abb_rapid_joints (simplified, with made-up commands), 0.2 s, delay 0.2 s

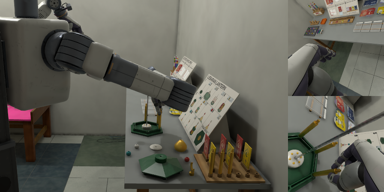R joints 62 38 -76 99 33 -67 42, 617 -144 103, 10 -19 -98, 94 34 3, 2, tips 16 34 124, 16 56 125, 7 45 62, -10 42 56, -22 41 51. L joints 64 64 -23 112 70 -104 31, 503 368 404, 0 0 -100, -100 0 0, 96, tips 15 12 123, 21 -106 124, 4 -106 125, -13 -107 122, -28 -104 102. Torso joints 696. Base. Camera -420 -868 528, 75 60 -27, 63 -77 4
T_ROB_R: MoveAbsJ [62.2,37.9,-75.8,98.9,33.4,-67.3,41.6], v10, fine, tool0;
T_ROB_R: g_MoveTo 1.6;
T_ROB_R: Set_thumb [15.9,34.1,123.7];
T_ROB_R: Set_index [16.1,56.1,125.2];
T_ROB_R: Set_middle [6.9,45.2,62.2];
T_ROB_R: Set_ring [-10.0,42.4,56.1];
T_ROB_R: Set_little [-21.8,41.4,50.8];
T_ROB_L: MoveAbsJ [63.9,63.8,-23.2,112.0,70.3,-104.0,30.8], v10, fine, tool0;
T_ROB_L: g_MoveTo 96.0;
T_ROB_L: Set_thumb [15.0,12.0,123.1];
T_ROB_L: Set_index [21.1,-105.6,124.2];
T_ROB_L: Set_middle [4.0,-106.2,125.3];
T_ROB_L: Set_ring [-12.6,-106.9,121.5];
T_ROB_L: Set_little [-28.1,-104.4,102.2];
Set_torso [695.6];
Set_base [0.0,0.0,0.0];

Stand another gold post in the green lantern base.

T_ROB_R: MoveAbsJ [61.4,37.7,-76.0,98.3,32.5,-66.5,41.7], v30, fine, tool0;
T_ROB_R: g_MoveTo 0.0;
T_ROB_R: Set_thumb [16.9,44.4,120.5];
T_ROB_R: Set_index [18.2,45.8,121.6];
T_ROB_R: Set_ring [-10.3,42.2,56.3];
T_ROB_R: Set_little [-21.4,41.4,50.7];
